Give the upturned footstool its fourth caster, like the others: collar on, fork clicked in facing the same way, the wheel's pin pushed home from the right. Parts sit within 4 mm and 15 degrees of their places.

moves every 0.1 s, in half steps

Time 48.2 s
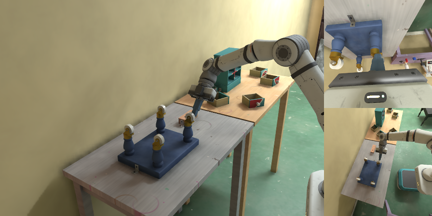C525 R528643537459574446580501441000e608568502

R505502507
hold
hold
hold
hold
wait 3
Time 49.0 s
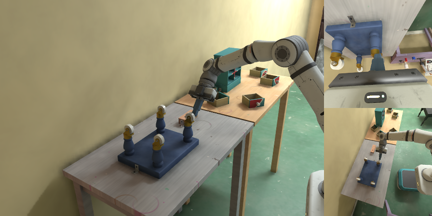C525 R528644538459573445581501441000e608569503

R508490510500500500540
R515476519501500499540
R526462534508500494540
R532454542518500486540
R532452545522500485540
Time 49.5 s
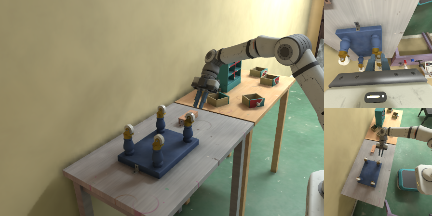C525 R534636545463579451581501441021e610567503

R532456542520500483540
R526466534516500488535
R518474525512500489500
R511486512
R503494506
